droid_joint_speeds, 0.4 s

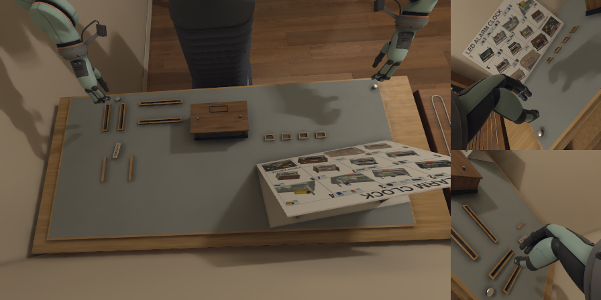R joints 65 97 -64 127 77 -59 72, 468 -318 138, -1 0 -100, 100 9 -1, 16, tips 13 25 105, 18 54 105, 3 54 105. L joints 72 113 -89 110 109 -26 7, 442 482 120, 2 -2 -100, -99 15 -3, 29, tips 12 -18 104, 20 -60 105, 6 -60 105. Torso joints 216. Base. Camera 813 46 682, -27 -3 -96, 5 100 -5

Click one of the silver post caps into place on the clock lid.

[0.00, 0.00, 0.00, 0.00, 0.00, 0.00, 0.00, 0.80, 0.000, 0.000, 0.000, 0.000, 0.000, 0.000, 0.000, 0.000, 0.000, -0.10, -0.11, -0.19, -0.40, 0.92, 0.11, -1.15, 0.64, 0.000, 0.000, 0.000, 0.000, 0.000, 0.000, 0.000, 0.000, 0.000, 0.000, 0.000, 0.000, 0.000]
